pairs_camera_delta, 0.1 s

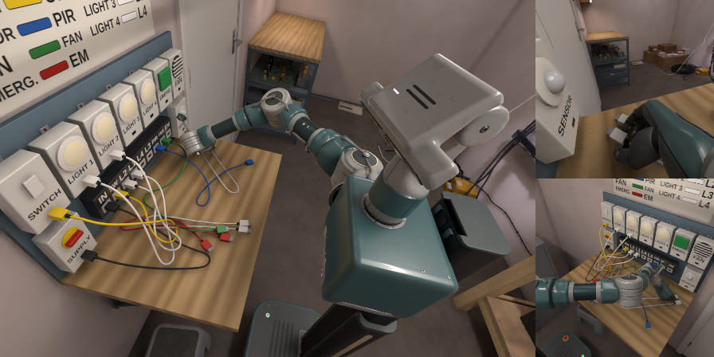R -302 -149 1093, -55 17 82, 70 -43 57, 17, tips 14 25 124, 15 70 125, 6 43 74, -10 40 66, -21 40 59. Base. Camera 738, 15 -69 -71

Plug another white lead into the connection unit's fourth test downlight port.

position x=-2 y=+3 z=+5 rotation rx=-0.1 ry=-0.1 rz=+0.0 grip=+1 thumb thumb_x=+0 thumb_y=+0 thumb_z=+0 index index_x=+0 index_y=+0 index_z=+0 middle middle_x=+0 middle_y=+0 middle_z=+0 ring ring_x=+0 ring_y=+0 ring_z=+0 little little_x=-1 little_y=+0 little_z=-1 | base forward=+0 left=+0 turn_left=+0.0
